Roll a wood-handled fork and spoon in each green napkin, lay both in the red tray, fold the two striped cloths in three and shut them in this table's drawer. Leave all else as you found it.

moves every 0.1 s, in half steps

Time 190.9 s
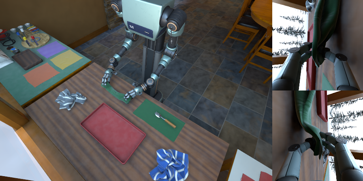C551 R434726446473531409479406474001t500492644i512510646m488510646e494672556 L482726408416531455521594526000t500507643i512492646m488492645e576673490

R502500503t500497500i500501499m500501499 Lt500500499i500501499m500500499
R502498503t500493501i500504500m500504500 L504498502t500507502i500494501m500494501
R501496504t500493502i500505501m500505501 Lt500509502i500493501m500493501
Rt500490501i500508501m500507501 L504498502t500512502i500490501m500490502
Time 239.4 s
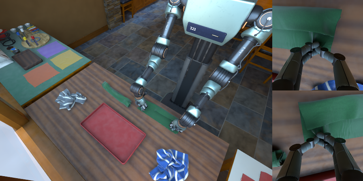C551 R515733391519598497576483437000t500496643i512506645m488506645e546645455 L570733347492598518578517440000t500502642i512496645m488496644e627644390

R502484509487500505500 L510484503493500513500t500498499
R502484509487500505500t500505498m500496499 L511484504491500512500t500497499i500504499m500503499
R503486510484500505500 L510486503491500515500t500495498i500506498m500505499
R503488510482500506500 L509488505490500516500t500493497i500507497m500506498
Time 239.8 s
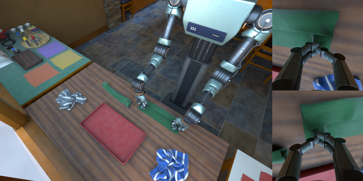C551 R515730392515598485577479439000t500496643i512505645m488506645e551651463 L572730348482598512576522438000t500502642i512497645m488497644e634650398

R504488512481500508500 L511488504488500517500t500491495i500509495m500508496
R503486513481498508500 L511486507488500517500t500488494i500511495m500510495
R503488513482498506500 L511488507490500516500t500487493i500512494m500511494
R502492509 L507492505t500491495i500509496m500508496
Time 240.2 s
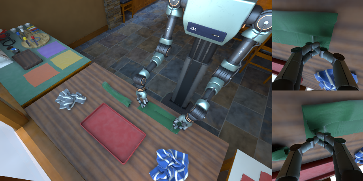C551 R515727394511596472578475443000t500496643i512505645m488506645e556655473 L574728349470595504573525437000t500500642i512497645m488497644e641655406

R502496503496500501500 L504496502498502504500t500498499i500504499m500503499
Lt500505502i500499501m500497501
Lt500505502i500498501m500497502
Lm500497501
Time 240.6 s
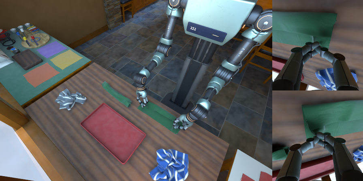C551 R515727394510595471578474444000t500496643i512505645m488506645e557655474 L574727349469595504572526436000t500503643i512496646m488496645e642655406

Lt500503501
R506498501 B500498500
R511498494 B500495500
R514498489 B500491500
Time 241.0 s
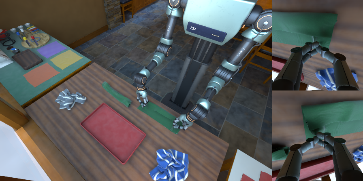C551 R516727394510595471578474444000t500496643i512505645m488506645e557655474 L574727349469595504572526436000t500505643i512496646m488494646e642655407

R516498488 B500489500
R517498489 Lm500501500 B500488500
R517498489 Lt500499500i500501500m500502500 B500489500
R515498490 Lt500491496i500507497m500508497 B500490500
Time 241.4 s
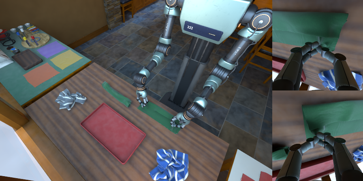C551 R515727395510595471578474444000t500496643i512505645m488506645e555655475 L570727352469595504572526436000t500505643i512495646m488494646e638655410

R512498493 Lt500487493i500511494m500512494 B500494500
Lt500494497i500506497m500506497
Lt500502501i500499500m500499500
Lt500503502i500498501m500498501
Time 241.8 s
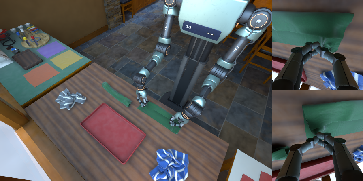C551 R515727395510595471578474444000t500496643i512505645m488506645e555655475 L568727353469595503572526436000t500503642i512497645m488496645e637655411

hold
hold
Lt500501500
Lm500501500
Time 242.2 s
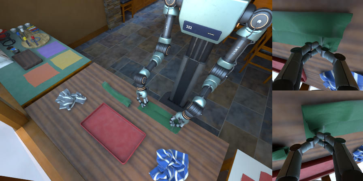C551 R515727394510595471578474444000t500496643i512505645m488506645e555655475 L568727353469595504572526436000t500505644i512495646m488495646e637655411

Li500501500
hold
hold
L501498494504500492500
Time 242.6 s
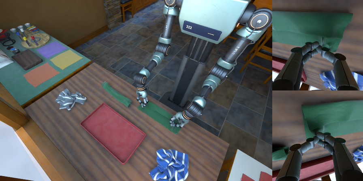C551 R515727394510595471578474444000t500496643i512505645m488506645e555655475 L569727353469595504572526436000t500505644i512496646m488495646e637655411

L500498487509500483500t500503501i500498500m500498500
L498496484511500479500t500507501i500494500m500494500
L497498487511500479500t500507502
L497498490510498477500t500508501i500492500m500493500
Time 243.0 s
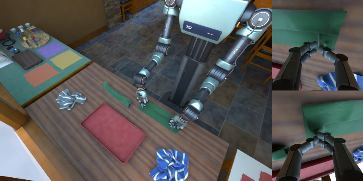C551 R515727394510595471578474443000t500496643i512505645m488506645e555655475 L568728350484598511576520438004t500511645i512491646m488490646e630651403

L498498491510498477500i500494501m500495501
L499498496511500479500t500505500i500494500m500494500
L499500496510500480500i500496500m500496500
L500506500503500485500
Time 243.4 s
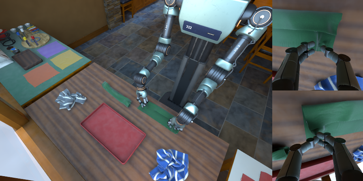C551 R515727394510595471578474444000t500496643i512505645m488506645e555655475 L568728349498598518579512439015t500517645i512485646m488485646e621643394

L501512502497502490500
L502510503
hold
hold
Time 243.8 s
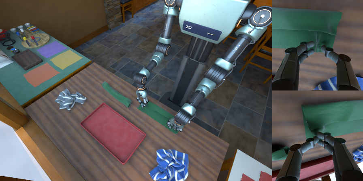C551 R515727394510595471578474444000t500496643i512505645m488506645e555655475 L568730349502599517578509439016t500517645i512484646m488484646e619641392

hold
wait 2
L502504503
L504508502
L503510500
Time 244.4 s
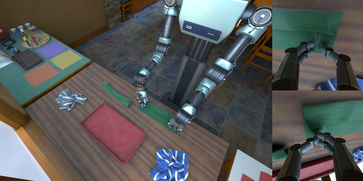C551 R515727394510595471578474444000t500496643i512505645m488506645e555655475 L568731349502599517578509439016t500517645i512484646m488484646e618641391

L502508499
L501506502
L501506502
L502504503
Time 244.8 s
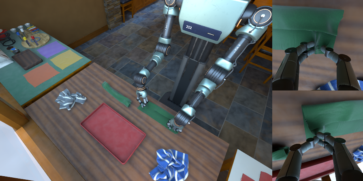C551 R515727394510595471578474444000t500496643i512505645m488506645e555655475 L568733348502599517578509439016t500517645i512484646m488484646e617639390

L502504503m500499500
Lt500496499i500503499m500503499
L501502504501498502500t500491497i500508498m500508498
L501502504t500485493i500513495m500513495
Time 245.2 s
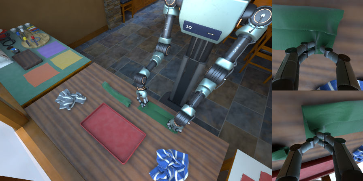C551 R515727394510595471578474444000t500496643i512505645m488506645e555655475 L568733348501599516579509439010t500513644i512486646m488486646e617639389

L501500504502500503500t500484492i500514494m500514494
Lt500488495i500510496m500510496
L502498503501500502500t500493498i500506498m500506498
L501498504501498502500
